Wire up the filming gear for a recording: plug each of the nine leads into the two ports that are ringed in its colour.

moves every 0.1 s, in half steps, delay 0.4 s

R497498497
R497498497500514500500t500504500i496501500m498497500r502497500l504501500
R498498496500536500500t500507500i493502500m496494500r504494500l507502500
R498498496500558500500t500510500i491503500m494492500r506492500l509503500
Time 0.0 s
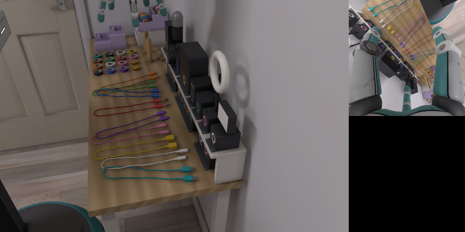C538 R469570459500600500478500598158t500410647i585472647m553573647r447573647l415472647e387458423

R499498499501576499500t500510500i491503500m494492500r506492500l509503500
R499498499501588499500t500508500i490503500m494492500r506492500l510503500
R497498497500594500500t500506500i490503500m494492500r506492500l510503500
R498498496500596500500t500505500i490504500m494491500r506491500l510504500
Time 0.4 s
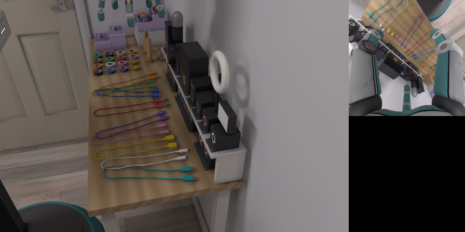C538 R469570459500600500503500600149t500418647i578474647m548567647r452567647l422474647e387458423

R498498496500596500500t500506500i490504500m494491500r506491500l510504500
R498498496500596500500t500507500i490504500m494491500r506491500l510504500
R497498497500596500500t500508500i489503500m493491500r507491500l511503500
R497498497500596500500t500508500i489503500m493491500r507491500l511503500
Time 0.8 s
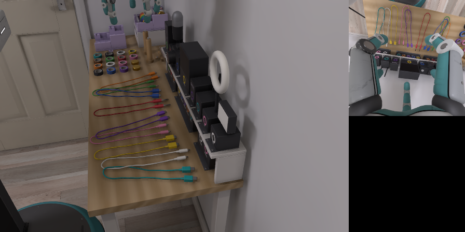C538 R469570459500600500567500574125t500427647i566478647m541556647r459556647l434478647e387458423

R498498496501598499500t500508500i489503500m493491500r507491500l511503500
R498498496501598499500t500508500i489504500m493491500r507491500l511504500
R497496497500596500500t500508500i489504500m493491500r507491500l511504500
R497498497500596500500t500509500i489504500m493490500r507490500l511504500
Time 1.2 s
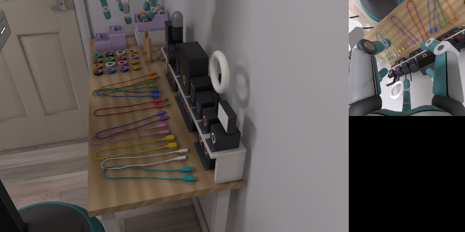C538 R469570459500600499600500510101t500437647i553483647m533546647r467545647l447483647e387458423

R500498497500596500500t500510500i489504500m493490500r507490500l511504500
R498498496500594500500t500511500i489503500m493490500r507490500l511504500
R497498497501590499500t500511499i489503499m493491499r507491499l511503499
R497498497501576499500t500511499i489503499m493491499r507491499l511503499
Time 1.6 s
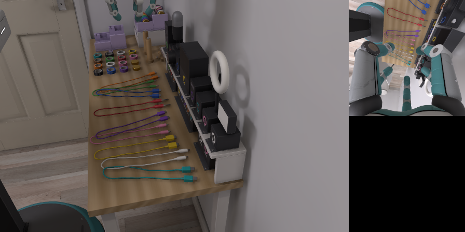C538 R469570459500600500580500439076t500447647i540487647m525535647r475535647l460487647e387458423

R498498496500558500500t500511500i489504500m495493500l511503500
R500498497500536500500t500511500i495502500r503496500l505502500
R499498499500514500500t500511500i495502500m497496500r503496500l504502500
Rt500511500
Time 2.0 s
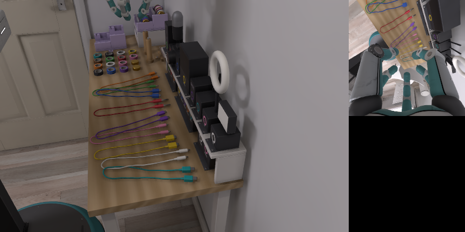C538 R469570459500600500525500403048t500461646i528491647m517523647r483523647l472491647e387458423

Rt500505498i491503496m495492496r505493497l509503496
Rt500516491i475508484m484478484r516478485l526508484
Rt500502501i501499501m501501501r500500501l499499501
R498498496t500507497i493502496m496494496r504494495l507502496
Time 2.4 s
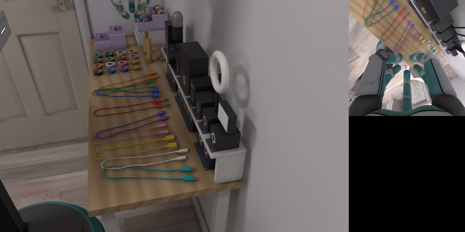C538 R469570459500600500509500400030t500475647i521493647m513518647r487518647l479493647e387458423

R497496494t500507497i493504496m494492495r506492494l507504496
Rt500496503i509498504m505507504r495507504l491498504
Rt500493504
R498498496
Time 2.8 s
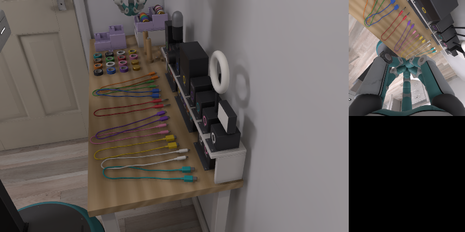C538 R469570459500600500510500400013t500483644i511495642m508510643r492511643l489495642e387458423

Rt500498501
Rm501501500 B500501500
B500509500
B499522500
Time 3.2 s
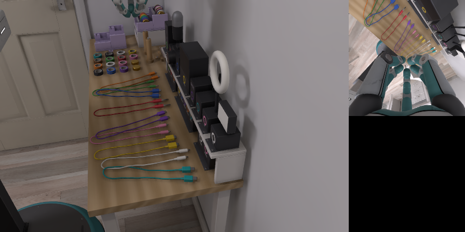C538 R469569459500600500510500400022t500480646i517494646m511515646r489515646l483494645e387458423

B498535500
B497543500
B497547500
B498545500
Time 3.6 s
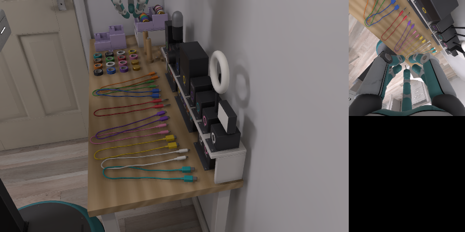C538 R468569461500600500510500400026t500479647i520493647m512517646r487517647l480494646e386458427

B498539500
B499528500
B499514500
hold
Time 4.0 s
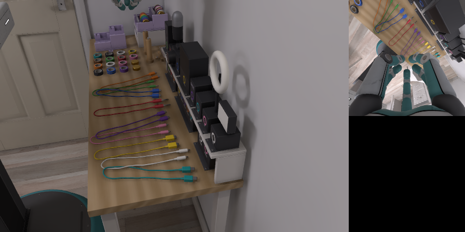C538 R462569482500600500510500400026t500479647i520493647m512517646r487517647l480494646e380458446

hold
hold
hold
hold
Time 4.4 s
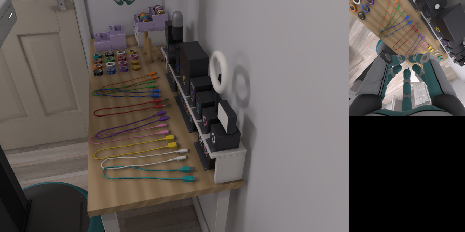C538 R460569489500600500510500400026t500479647i520493647m512517646r487517647l480494646e378458453

hold
hold
hold
hold
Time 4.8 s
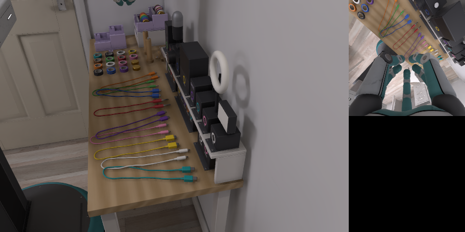C538 R460569489500600500510500400026t500479647i520493647m512517646r487517647l480494646e378458453

R499502501
R502510510501500499500
R504522520506498497500
R506534529508496497500
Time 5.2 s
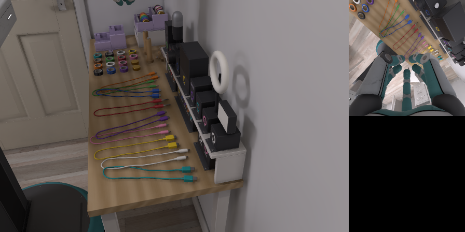C538 R460569489500600500510500400026t500479647i520493647m512517646r487517647l480494646e378458453

R509544538508498497500
R509554546510498495500
R510564555512496492500
R509572559514498491500
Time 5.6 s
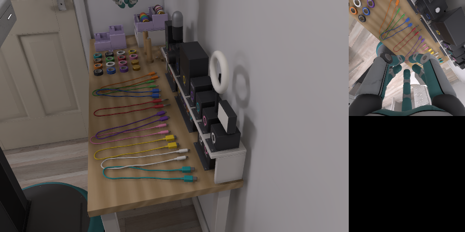C538 R461574494501600503511503401026t500479647i520493647m512517646r487517647l480494646e381459455

R506578562514498491500
R502586564512498489500
R500592562514500488500
R496594558512502487500
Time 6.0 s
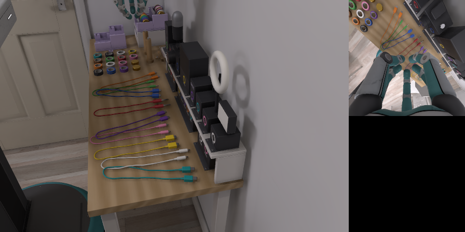C538 R464589506506599511513510401026t500479647i520493647m513517646r487517647l480494646e389464462

R491596554511502485500
R488596546511504485500
R486594536508504485500
R485592529505504486500
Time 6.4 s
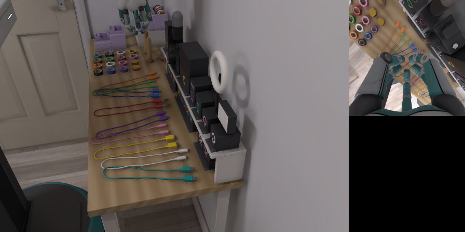C538 R465609521513597519514517403026t500479647i520493647m513517646r487517647l480494646e398473472

R483588522503504484500
R481582512502504483500
R479574505501504484500
R479564500499504486500
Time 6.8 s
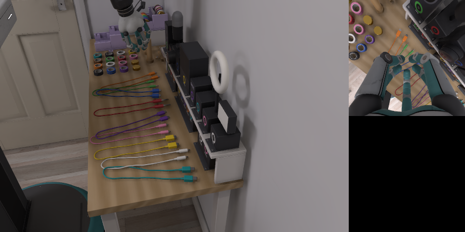C538 R463628530523595523514521403026t500479647i520493647m513517646r487517647l480494646e404481480

R481556494496504486500
R484548491498504487500
R487538491498502490500
R487530491497502492500
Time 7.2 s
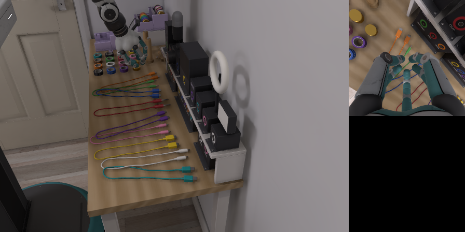C538 R459647532535591522513519403026t500479647i520493647m513517646r487517647l480494646e408496492

R490520491498502493500
R494510495
hold
hold
